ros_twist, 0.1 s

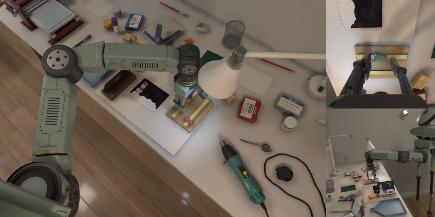R 701 -216 816, 0 0 -100, 93 -37 0, 50. Base. Camera 246 -323 1635, 43 19 -88, 34 -94 -4

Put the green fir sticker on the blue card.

twist: {linear: {x: -0.005, y: 0.003, z: -0.035}, angular: {x: 0.00, y: 0.00, z: 0.00}}
gripper: {position: 0.050}
cmd_vel: {linear: {x: 0.000, y: 0.000}, angular: {z: 0.00}}
